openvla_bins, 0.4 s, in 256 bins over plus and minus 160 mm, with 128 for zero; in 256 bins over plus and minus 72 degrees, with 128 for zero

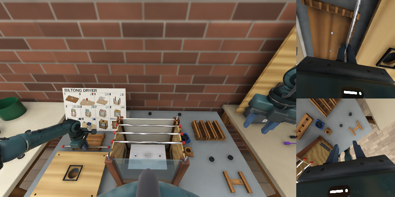R 389 103 426, 0 77 64, 87 31 -37, 44. L -381 296 719, 0 77 64, -2 64 -77, 8. Base. Head 0 40. Camera 712, 0 -77 -64

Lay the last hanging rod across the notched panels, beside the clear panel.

128 128 128 128 128 128 102 128 114 116 128 128 128 0 128 128 128 128 128
